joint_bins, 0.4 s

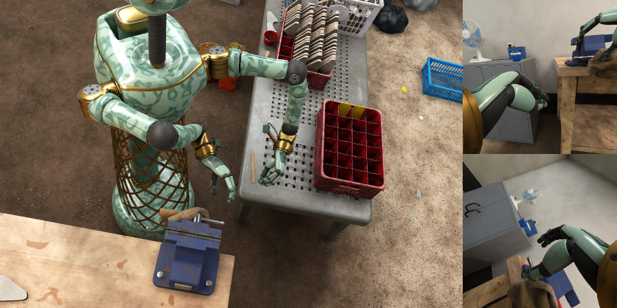R joints 110 -21 54 110 -141 -105 124, 403 46 75, 66 -24 -71, 75 24 62, 62, tips 12 2 105, 18 76 105, 4 76 106. L joints 110 52 0 96 -104 58 57, 388 215 -12, 9 -76 -64, -94 16 -32, 0, tips 10 -36 103, 18 -41 105, 3 -42 106. Torso joints 682. Camera 769 -316 1171, -37 36 -86, 49 86 14

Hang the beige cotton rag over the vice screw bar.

123 119 157 123 133 105 108 193 128 128 128 128 128 128 128 128 128 127 128 129 128 128 128 128 0 128 128 128 128 128 128 128 128 128 128
